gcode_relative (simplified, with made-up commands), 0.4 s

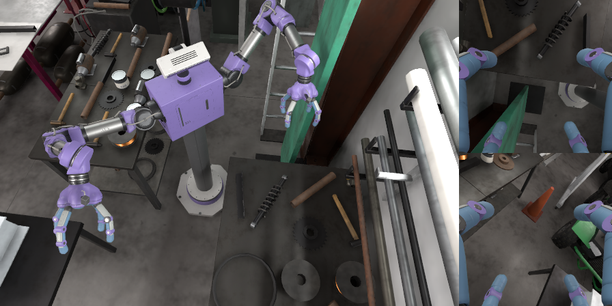R 518 -639 1467, 70 -42 -58, -60 -79 -15, 161, tips 0 -93 179, 88 0 179, 0 88 179, -88 0 179. L 461 378 1329, 31 -18 -93, 19 -95 24, 161, tips 0 93 179, 88 0 179, 0 -88 179, -88 0 179. Camera 975 -351 2390, -43 27 -86, 55 84 -1

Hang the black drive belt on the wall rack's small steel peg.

T1 G91 G1 X39.3 Y46.6 Z-50.4 A6.0 B1.0 C9.2 S131.7
T1 M100 (thumb) 0.0 12.2 -0.2
T1 M100 (index) -15.3 0.0 -0.2
T1 M100 (middle) 0.0 -15.3 -0.2
T1 M100 (ring) 15.3 0.0 -0.2
T2 G91 G1 X14.9 Y-63.3 Z43.8 A-16.6 B1.1 C0.0 S133.8
T2 M100 (thumb) 0.0 -11.2 0.0
T2 M100 (index) -13.9 0.0 0.0
T2 M100 (middle) 0.0 13.9 0.0
T2 M100 (ring) 13.9 0.0 -0.1
